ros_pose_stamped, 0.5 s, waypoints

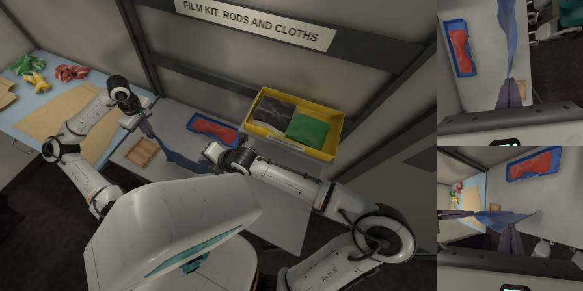R 337 118 298, 12 62 -78, -7 -78 -63, 2. L 352 374 284, 3 -6 -100, -100 -3 -3, 2. Base. Camera 79 -79 973, 44 22 -87, 44 -90 -1
right_pose: {position: {x: 0.3372, y: 0.1178, z: 0.2978}, orientation: {x: -0.941, y: 0.056, z: -0.046, w: 0.330}}
right_gripper: {position: 0.0018}
left_pose: {position: {x: 0.3524, y: 0.3736, z: 0.2838}, orientation: {x: 0.716, y: -0.697, z: 0.031, w: 0.009}}
left_gripper: {position: 0.0019}
base: {forward: 0.0000, left: 0.0000, turn_left: 0.000}

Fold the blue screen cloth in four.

right_pose: {position: {x: 0.3318, y: 0.1195, z: 0.2927}, orientation: {x: -0.932, y: 0.087, z: -0.041, w: 0.349}}
right_gripper: {position: 0.0000}
left_pose: {position: {x: 0.3521, y: 0.3763, z: 0.3015}, orientation: {x: 0.710, y: -0.704, z: -0.002, w: -0.010}}
left_gripper: {position: 0.0003}
base: {forward: -0.0001, left: 0.0000, turn_left: 0.000}
